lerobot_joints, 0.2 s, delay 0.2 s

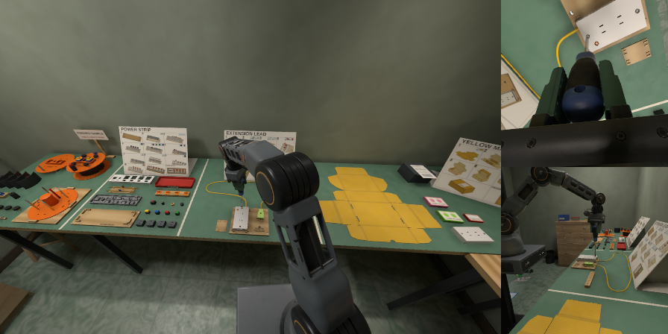R joints -23 34 82 -7 71 -41, 529 176 208, -7 -16 -98, -92 38 0, 31. Torso joints 508. Base. Camera 24 162 745, 75 -4 -66, -6 -100 0
{"j1.pos": -23.2, "j2.pos": 34.4, "j3.pos": 82.0, "j4.pos": -7.4, "j5.pos": 71.1, "j6.pos": -41.4, "grip.pos": 33, "t1.pos": 508.5, "forward.pos": 0.0, "left.pos": 0.0, "turn_left.pos": 0.0}

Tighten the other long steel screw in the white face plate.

{"j1.pos": -24.3, "j2.pos": 29.4, "j3.pos": 90.3, "j4.pos": -11.5, "j5.pos": 59.6, "j6.pos": -91.5, "grip.pos": 23, "t1.pos": 508.5, "forward.pos": 0.0, "left.pos": 0.0, "turn_left.pos": 0.0}
